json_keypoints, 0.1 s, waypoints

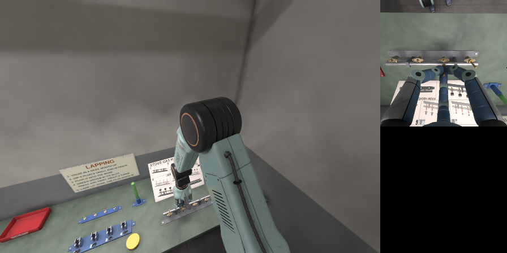R 363 -68 117, 0 0 -100, 75 66 0, 0, tips 0 -8 146, 7 4 146, -7 4 147. Base. Camera 41 152 800, 67 -56 -49, -64 -77 0
{"arm": {"points": [362.7, -68.0, 237.0, 355.2, -74.6, 117.0, 370.5, -61.2, 117.0], "thumb": [0.0, -7.9, 146.5], "index": [7.2, 4.4, 146.3], "middle": [-7.2, 4.0, 146.5]}, "base": [0.0, 0.0, 0.000]}

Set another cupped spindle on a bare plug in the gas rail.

{"arm": {"points": [363.3, -67.2, 229.0, 355.0, -74.7, 109.1, 370.6, -61.1, 108.9], "thumb": [0.0, -1.0, 143.0], "index": [-0.8, 0.1, 141.6], "middle": [1.0, -0.2, 141.3]}, "base": [-0.3, 0.2, 0.000]}
